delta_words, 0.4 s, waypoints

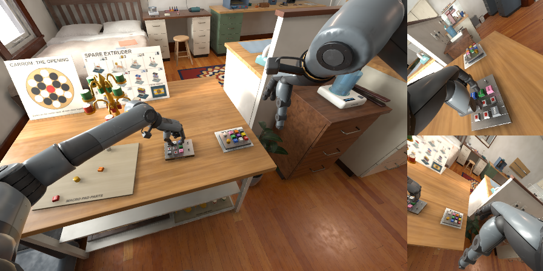R 183 263 351, 0 100 0, 7 0 100, 96, tips 17 -13 122, 29 106 123, 6 107 125, -18 107 121. L -121 549 488, 3 100 -2, -91 2 -41, 9, tips 17 -28 124, 25 -64 125, 6 -44 75, -13 -40 66. Camera 1405, 0 72 69, 100 0 0

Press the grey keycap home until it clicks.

R right 0 tipaway 0 L left 4 down 10 open 1t500500500i500499500m500500499r500500500
